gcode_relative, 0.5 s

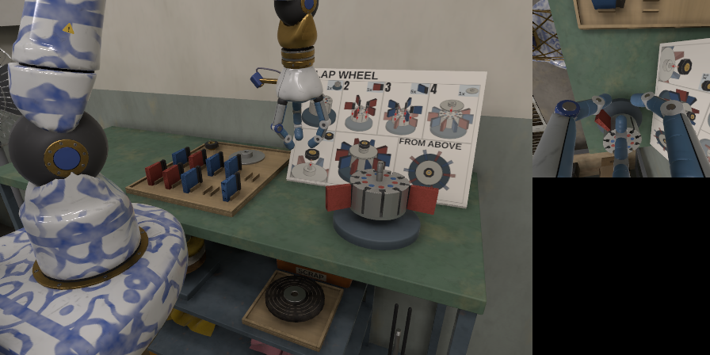R 432 -186 170, 11 2 -99, 85 -53 8, 33, tips 0 -24 146, 21 12 146, -21 12 147. Base. Camera -208 -443 411, 80 42 -43, 45 -89 -5

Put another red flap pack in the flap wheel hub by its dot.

G91 G1 X-7.9 Y146.5 Z-1.2 A3.4 B-4.8 C-19.8 S32.5
